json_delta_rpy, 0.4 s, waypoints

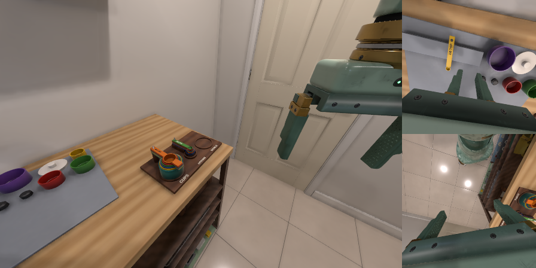R 383 -150 279, 0 0 -100, 0 100 0, 110. L 299 710 115, 0 -1 -100, 84 -55 1, 30. Base. Camera 207 14 413, 82 13 -55, 15 -99 0

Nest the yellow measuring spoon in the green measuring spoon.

{"right": {"position": {"x": 0.0, "y": 0.1, "z": -0.4}}, "left": {"position": {"x": -35.1, "y": 53.2, "z": -39.3}, "rotation": {"roll": 0.5, "pitch": 0.1, "yaw": -0.4}}, "base": {"forward": 0.1, "left": -0.1, "turn_left": 0.0}}
